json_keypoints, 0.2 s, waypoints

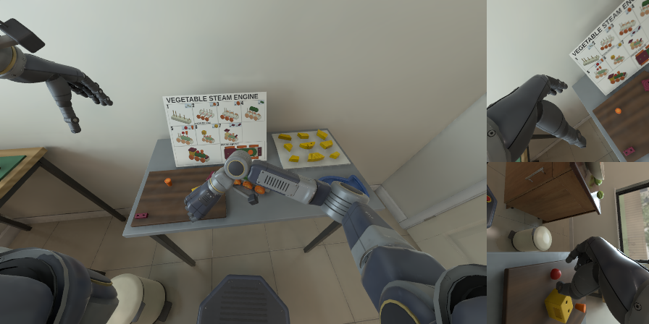R 348 163 58, 27 42 -86, -85 53 0, 26, tips 15 18 124, 15 75 126, 7 43 74, -10 40 66, -21 39 60. L 451 386 358, 0 0 -100, -100 0 0, 96, tips 15 12 123, 21 -106 124, 4 -106 125, -13 -107 122, -28 -104 102. Base. Camera 112 5 578, 66 2 -75, 3 -100 0
{"right": {"points": [315.7, 112.0, 161.9, 367.5, 150.7, 58.2, 328.5, 175.1, 58.0], "thumb": [14.9, 17.9, 124.5], "index": [15.3, 74.9, 125.9], "middle": [6.5, 43.1, 73.7], "ring": [-9.7, 40.1, 66.0], "little": [-21.0, 39.2, 59.6]}, "left": {"points": [451.6, 386.5, 478.1, 393.3, 386.4, 358.2, 509.3, 386.4, 357.9], "thumb": [15.1, 12.0, 123.1], "index": [21.1, -105.7, 124.2], "middle": [4.0, -106.2, 125.3], "ring": [-12.5, -106.9, 121.5], "little": [-28.1, -104.4, 102.2]}, "base": [0.0, 0.0, 0.000]}

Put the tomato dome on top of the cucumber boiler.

{"right": {"points": [321.5, 120.1, 145.3, 370.0, 160.9, 41.6, 337.5, 181.1, 41.4], "thumb": [14.9, 22.2, 124.4], "index": [15.3, 67.9, 125.9], "middle": [6.5, 43.2, 73.1], "ring": [-9.7, 39.9, 65.6], "little": [-21.6, 39.2, 59.6]}, "left": {"points": [451.9, 386.7, 477.9, 393.5, 386.6, 358.0, 509.5, 386.6, 357.7]}}
